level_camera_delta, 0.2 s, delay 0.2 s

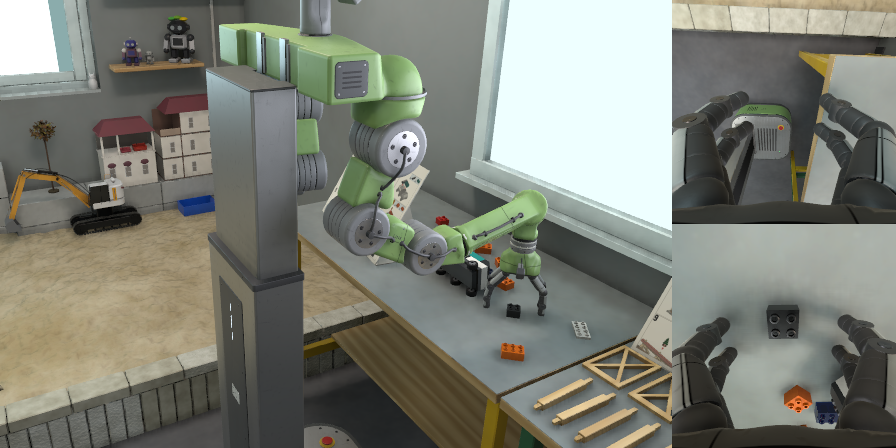R 450 776 1307, 0 100 0, -97 0 25, 112, tips 19 -64 147, 18 64 147, -18 64 147, -18 -64 147. L -229 739 1843, 0 100 0, 86 0 50, 72, tips 18 44 147, 18 -44 146, -18 -43 147, -18 43 147. Base. Camera 798, 1 40 92, 100 -2 0

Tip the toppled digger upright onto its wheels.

R498447506497510501501t500500500i500500500m500500500r500500500 L500500500500500500499t500500500i500500500m500500500r500500500 B500500500
